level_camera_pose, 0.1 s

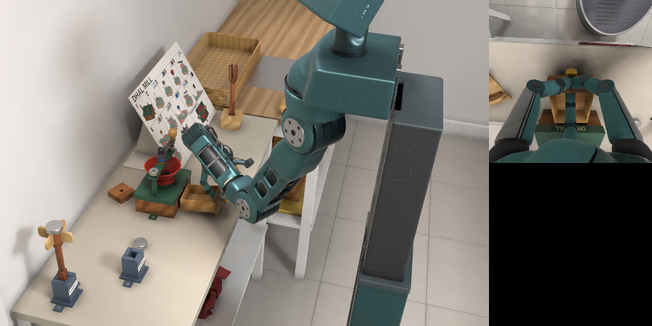R -25 1171 1471, 9 100 -3, -67 4 -74, 6, tips 0 -6 149, 6 4 148, -17 10 153. Base. Camera 1229, 2 58 81, 100 -4 0
R494793618509600497433504426006t500500500i500500500m500500500 B500500500

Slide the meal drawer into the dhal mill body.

R493793618509600497433503426026t500522484i473485476m539478468
